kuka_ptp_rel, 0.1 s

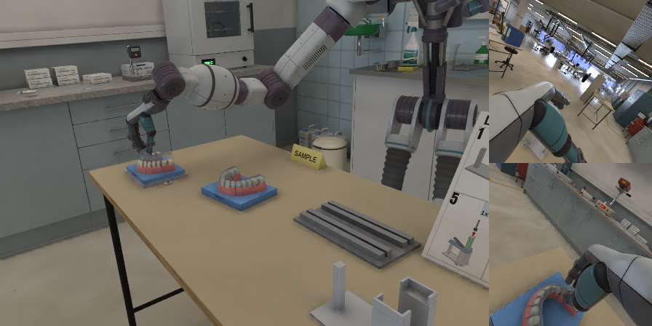R joints 40 35 1 80 -4 -94 67, 697 -666 86, 0 -2 -100, 16 -99 2, 14, tips 22 41 153, 30 75 154, 6 75 155. L joints 40 33 0 124 45 -66 77, 715 221 463, 43 -81 -40, -89 -45 -5, 119, tips 21 13 152, 30 -130 154, 6 -130 154. Torso joints 526. Camera 1411 376 449, -71 -61 -34, -64 77 -6

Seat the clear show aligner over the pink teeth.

R: PTP_REL {A1 -0.07, A2 -0.06, A3 0.00, A4 -0.11, A5 -0.05, A6 0.17, A7 0.07}
R: GRIP(0.0)
